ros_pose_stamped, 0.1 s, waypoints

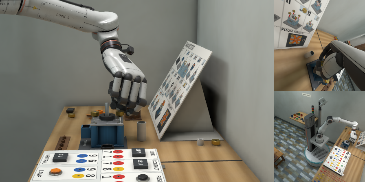R 585 191 79, -18 -18 -97, 71 -71 0, 0, tips 31 55 151, 25 88 157, 9 61 105, -14 57 93, -30 56 84. Base. Camera 672 -1045 390, -4 98 -19, 100 4 0
pose: {position: {x: 0.5851, y: 0.1913, z: 0.0788}, orientation: {x: 0.916, y: 0.380, z: -0.121, w: 0.049}}
gripper: {position: 0.0000}
thumb: {thumb_x: 0.0306, thumb_y: 0.0549, thumb_z: 0.1505}
index: {index_x: 0.0249, index_y: 0.0879, index_z: 0.1569}
middle: {middle_x: 0.0092, middle_y: 0.0613, middle_z: 0.1048}
ring: {ring_x: -0.0138, ring_y: 0.0571, ring_z: 0.0934}
little: {little_x: -0.0300, little_y: 0.0558, little_z: 0.0843}
base: {forward: 0.0000, left: 0.0000, turn_left: 0.000}

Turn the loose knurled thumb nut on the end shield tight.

pose: {position: {x: 0.5567, y: 0.1698, z: 0.0797}, orientation: {x: 0.917, y: 0.378, z: -0.117, w: 0.049}}
gripper: {position: 0.0065}
thumb: {thumb_x: 0.0246, thumb_y: 0.0459, thumb_z: 0.1545}
index: {index_x: 0.0240, index_y: 0.0879, index_z: 0.1564}
middle: {middle_x: 0.0092, middle_y: 0.0615, middle_z: 0.1041}
ring: {ring_x: -0.0140, ring_y: 0.0576, ring_z: 0.0926}
little: {little_x: -0.0303, little_y: 0.0555, little_z: 0.0851}
base: {forward: -0.0005, left: -0.0001, turn_left: 0.000}
